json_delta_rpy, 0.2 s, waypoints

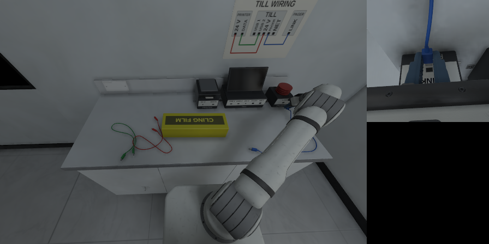R 635 -553 845, 47 1 -88, -1 100 0, 15. Base. Head -1 50. Camera 1 148 1467, 64 -2 -77, -3 -100 0

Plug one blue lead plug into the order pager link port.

{"arm": {"position": {"x": 6.1, "y": -1.1, "z": 0.7}, "rotation": {"roll": -0.6, "pitch": 0.0, "yaw": 0.0}, "grip": 0.07}}
